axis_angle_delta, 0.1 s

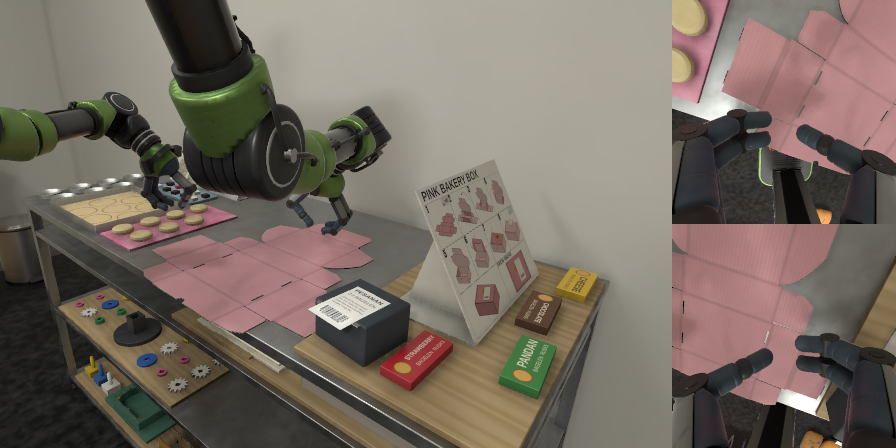R 620 -176 133, 17 14 -98, 2 -99 -14, 21, tips 0 -19 129, 12 19 130, -12 19 130. L 619 175 134, 17 -13 -98, -2 -99 13, 24, tips 0 21 129, 12 -20 130, -12 -20 130. Base. Camera -169 -479 463, 89 30 -35, 32 -95 2

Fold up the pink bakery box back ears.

right position: -0.1 -0.1 0.0; rotation: 0.09 -0.74 0.67 0.2; gripper: 1.5; thumb: 0.0 0.2 0.0; index: 0.0 -0.2 0.0; middle: 0.0 -0.2 0.0
left position: -0.1 -0.1 0.1; rotation: -0.01 -0.73 -0.68 0.2; gripper: 1.7; thumb: 0.0 -0.5 -0.3; index: 0.0 0.3 -0.1; middle: 0.0 0.3 -0.1
base: 0.1 0.4 -0.4
